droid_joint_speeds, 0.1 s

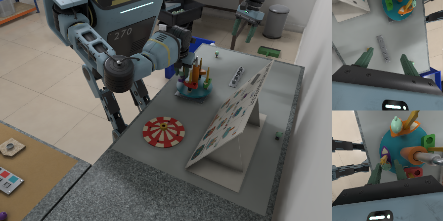R joints 97 8 -86 108 -102 83 -12, 339 86 899, -10 22 -97, 94 35 -1, 36. L joints 128 70 -97 105 -70 89 -66, 449 350 1031, -5 -24 -97, -98 20 0, 77. Torso joints 435. Base. Camera 993 -654 1549, -53 52 -66, 70 72 0

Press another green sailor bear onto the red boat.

[0.05, 0.03, 0.05, 0.04, 0.06, 0.04, 0.01, 0.68, 0.00, 0.00, 0.00, 0.00, 0.00, 0.00, 0.00, 0.30, 0.000, 0.000, 0.000, 0.00]
